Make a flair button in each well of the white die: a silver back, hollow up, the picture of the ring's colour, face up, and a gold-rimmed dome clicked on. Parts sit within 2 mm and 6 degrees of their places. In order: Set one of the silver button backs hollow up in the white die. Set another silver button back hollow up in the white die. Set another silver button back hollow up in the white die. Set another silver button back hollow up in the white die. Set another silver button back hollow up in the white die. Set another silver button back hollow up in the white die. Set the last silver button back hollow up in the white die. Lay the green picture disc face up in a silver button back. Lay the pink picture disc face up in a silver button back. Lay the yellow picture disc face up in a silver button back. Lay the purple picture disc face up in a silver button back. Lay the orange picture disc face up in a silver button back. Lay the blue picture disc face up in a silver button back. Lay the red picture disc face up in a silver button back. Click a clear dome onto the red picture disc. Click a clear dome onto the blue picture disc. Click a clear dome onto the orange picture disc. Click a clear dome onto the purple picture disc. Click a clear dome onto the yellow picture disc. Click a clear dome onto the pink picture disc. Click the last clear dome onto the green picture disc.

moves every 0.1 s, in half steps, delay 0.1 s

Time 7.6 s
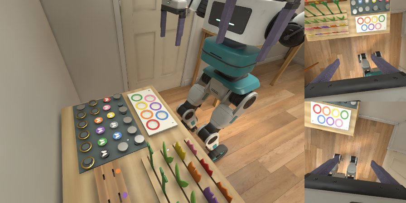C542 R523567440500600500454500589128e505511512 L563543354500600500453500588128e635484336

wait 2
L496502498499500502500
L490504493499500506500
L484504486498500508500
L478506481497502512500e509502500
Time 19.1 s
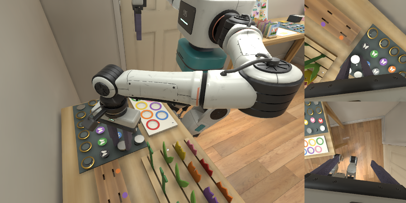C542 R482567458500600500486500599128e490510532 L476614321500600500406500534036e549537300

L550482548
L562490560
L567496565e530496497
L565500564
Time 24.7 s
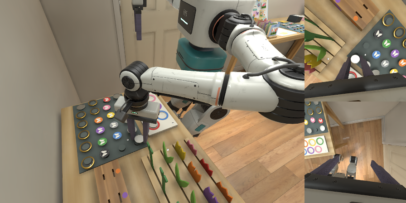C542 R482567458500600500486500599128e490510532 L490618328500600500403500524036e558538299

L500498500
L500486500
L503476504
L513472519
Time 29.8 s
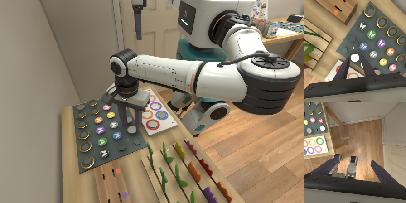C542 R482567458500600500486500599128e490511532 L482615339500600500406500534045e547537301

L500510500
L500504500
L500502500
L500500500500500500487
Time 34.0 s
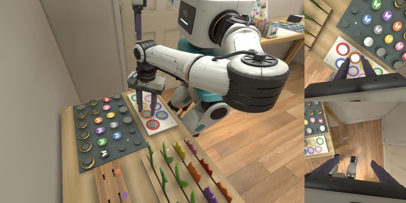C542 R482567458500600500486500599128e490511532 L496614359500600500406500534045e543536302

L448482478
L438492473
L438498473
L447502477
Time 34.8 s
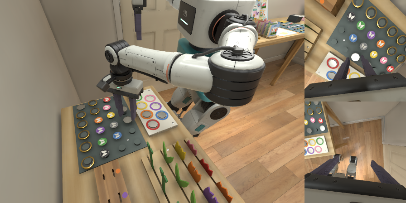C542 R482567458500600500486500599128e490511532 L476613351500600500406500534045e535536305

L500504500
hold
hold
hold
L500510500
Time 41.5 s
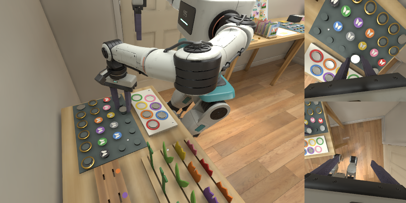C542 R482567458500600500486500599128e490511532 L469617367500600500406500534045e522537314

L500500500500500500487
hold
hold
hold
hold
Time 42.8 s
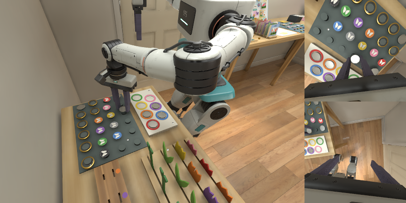C542 R482567458500600500486500599128e490511532 L469616367500600500406500534036e522536314

L534474512
L551482518
L563492521e519490487
L562498523e516492490
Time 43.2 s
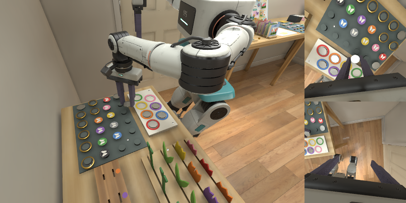C542 R482567458500600500486500599128e490511532 L476611369500600500406500534036e525535312

L555504519e512498493
L540514514
L523520508
L509524504
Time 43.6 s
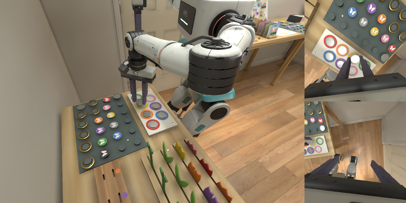C542 R482567458500600500486500599128e490511532 L489613373500600500406500534036e528534310

L504524502
L500518500
L500512500
hold
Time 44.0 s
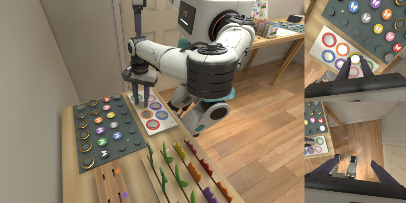C542 R482567458500600500486500599128e490511532 L489617374500600500406500534036e527536310

hold
hold
L498500499500500500510
L498500499500500500509
L500500500
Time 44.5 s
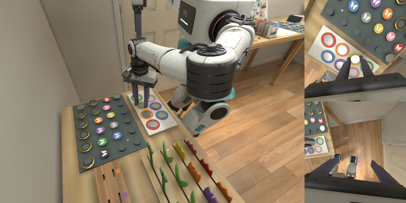C542 R482567458500600500486500599128e490511532 L489618374500600500406500534036e527536310

hold
hold
hold
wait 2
L500488500
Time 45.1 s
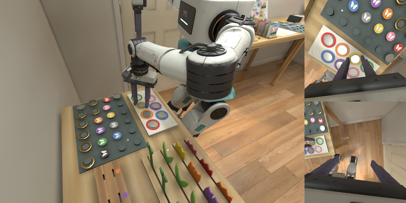C542 R482567458500600500486500599128e490511532 L489618374500600500406500534045e527536310

L497474501
L482470509
L462474520
L442484530
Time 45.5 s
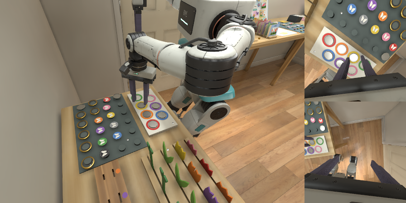C542 R482567458500600500486500599128e490511532 L487613375500600500406500534045e526535311

L428492537
L422498539
L422500539499500502500
L430500536e454496551
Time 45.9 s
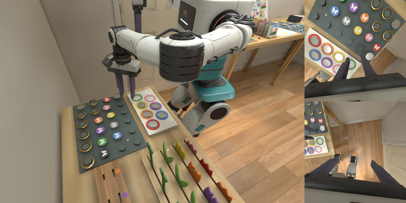C542 R482567458500600500486500599128e490511532 L471611383501600500406501534045e515534320

L440502529e464498543
L456508519e477500529
L474516512e487504518
L489514506e494506508
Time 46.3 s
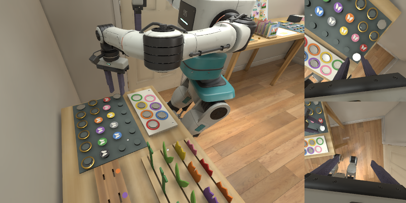C542 R482567458500600500486500599128e490510532 L459612389501600500406501534045e506534330

L496508503e500504500
Le501504498
hold
hold
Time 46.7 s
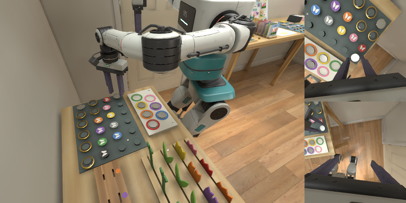C542 R482567458500600500486500599128e490511532 L459614389500600500406500534045e505535331

hold
L498510499
L499520497
L501520498
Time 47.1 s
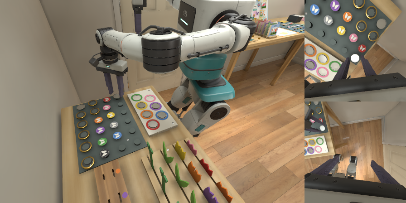C542 R482567458500600500486500599128e490511532 L458616389500600500406500534045e505536331

L500512500
hold
hold
L500500500500500500487
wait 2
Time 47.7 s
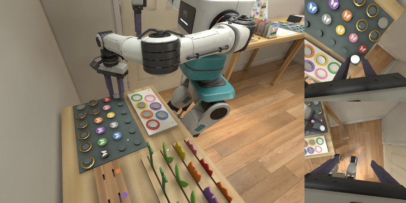C542 R482567458500600500486500599128e490511532 L458618389500600500406500534045e505537332

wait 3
L500500500500500500495
hold
hold
L501488498
L503476499
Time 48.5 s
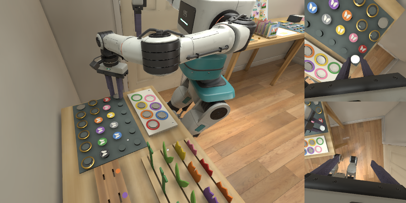C542 R482567458500600500486500599128e490511532 L458618389500600500406500534036e505537332

L523470498
L550472497
L577482496
L597492495
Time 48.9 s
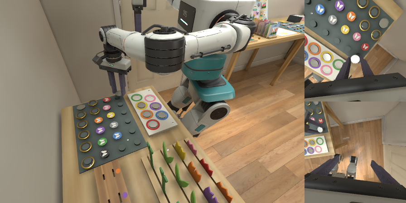C542 R482567458500600500486500599128e490511532 L466611388499600500406499534036e509534326

L605498494
L602500495e534494465
L593502495e532492469
L581504496
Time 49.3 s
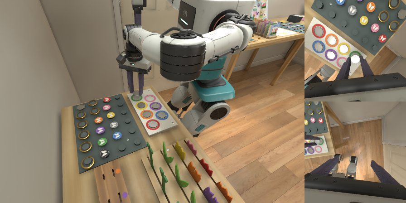C542 R482567458500600500486500599128e490511532 L488611387499600500406499534036e518532318

L559514497
L534520498
L515524501
L504524500
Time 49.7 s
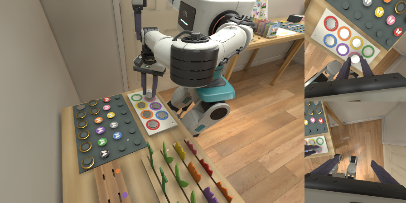C542 R482567458500600500486500599128e490511532 L499614387500600500406500534036e520535316

L500518500
L498512499
hold
hold
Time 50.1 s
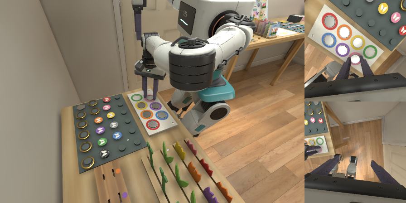C542 R482567458500600500486500599128e490511532 L499618387500600500406500534036e520536316

hold
L500500500500500500510
L500500500500500500509
hold
hold
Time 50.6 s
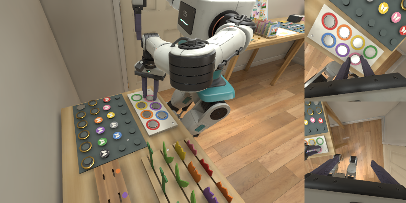C542 R482567458500600500486500599128e490511532 L499618387500600500406500534046e520536316

hold
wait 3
L500488500
L496476500
L478470496
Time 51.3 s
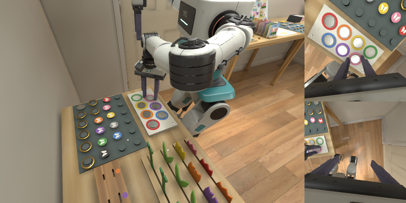C542 R482567458500600500486500599128e490511532 L499616387500600500406500534045e520535316

L456474490
L431484487
L413492483
L407498481e482492516
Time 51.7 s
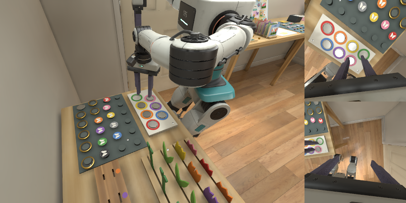C542 R482567458500600500486500599128e490511532 L490611385500600500406500534045e519534316

L406500480
L405500482
L407500483
L405500482
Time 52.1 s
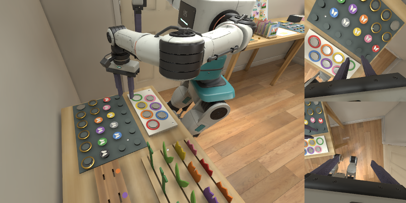C542 R482567458500600500486500599128e490511532 L469611381501600500406501534045e513533321

L405500482
L405500482
L405500482
L405500482
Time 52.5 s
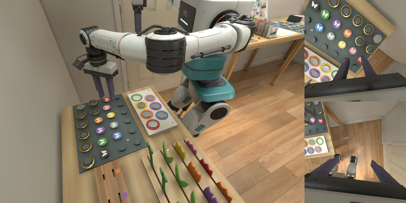C542 R482567458500600500486500599128e490511532 L448611377501600500406501534045e506535330

L407500483
L415502484
L427504486
L447512491
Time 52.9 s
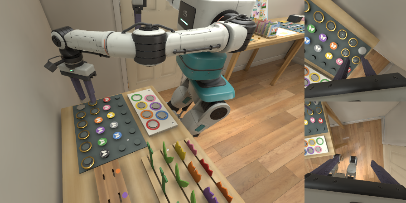C542 R482567458500600500486500599128e490511532 L426611372501600500406501534045e496538350

L468520494
L484518497
L494510499
hold
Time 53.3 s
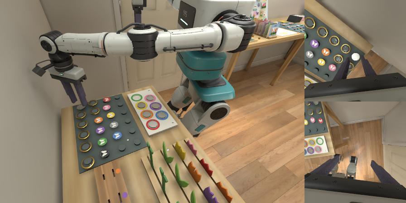C542 R482567458500600500486500599128e490511532 L420614371501600500406501534045e494541357

L500502500
hold
hold
L498516499
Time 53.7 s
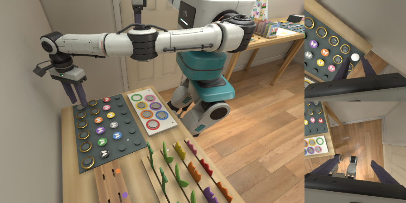C542 R482567458500600500486500599128e490511532 L420614371500600500406500534045e494541357

L498530499
L500526500
L498512499
L500506500
